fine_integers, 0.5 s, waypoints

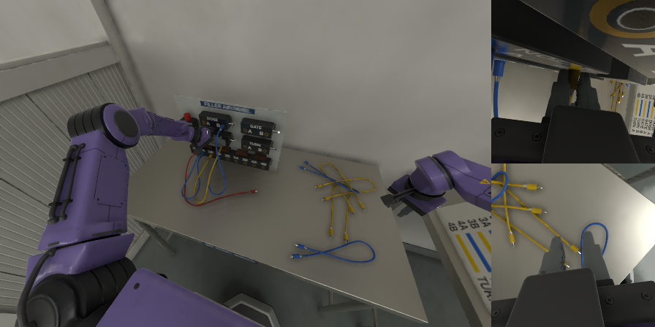R 533 -334 222, 19 -20 -96, -71 -70 0, 25. L 679 355 181, 56 -57 -59, 1 -71 70, 13. Base. Head 20 46. Camera 125 28 692, 65 24 -72, 34 -94 0
53313,-33367,22239,27777,-11563,3862,2496,67910,35462,18148,22792,3058,6962,1282,0,0,0,3485,8012

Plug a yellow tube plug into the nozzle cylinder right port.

53421,-33336,22212,27778,-11561,3854,2496,68032,35492,18126,22697,3063,6969,2822,-23,0,7,3462,8020
